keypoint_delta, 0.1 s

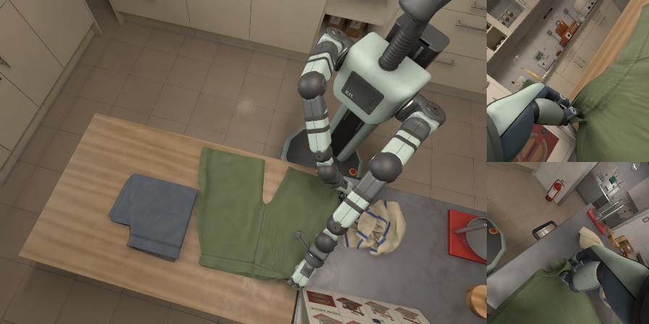R 415 1116 341, 0 100 1, 96 0 -27, 0, tips 12 39 101, 18 48 105, 3 52 105, -11 46 102. L 202 1094 -1, -19 94 -29, 52 34 78, 0, tips 17 -38 104, 19 -46 107, 4 -32 101, -10 -38 102. Base. Camera 1142, 3 93 38, 100 -3 0

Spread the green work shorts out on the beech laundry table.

R490472503499500501499500501t506531478i498477488m501486494r501498500 L495489502501500500501500500t502462471i495532482m501505496r500499500
